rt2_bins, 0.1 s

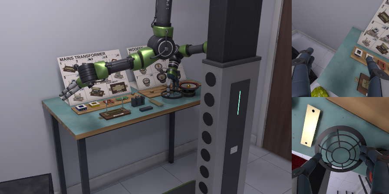R 355 -44 62, 0 -1 -100, 51 -86 1, 94, tips 0 -56 145, 12 55 147, -12 55 147. L 347 559 191, 74 27 -61, 41 -91 10, 126, tips 0 75 145, 12 -74 147, -12 -74 147. Base. Camera -975 1011 659, 78 -51 -35, -55 -84 -1

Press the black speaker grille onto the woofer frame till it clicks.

0 129 119 140 128 128 128 95 128 128 128 128 128 128 128 128 128 128 128 128 128 128 128 0 128 128 128 128 128 128 128 128 128 128 128 128
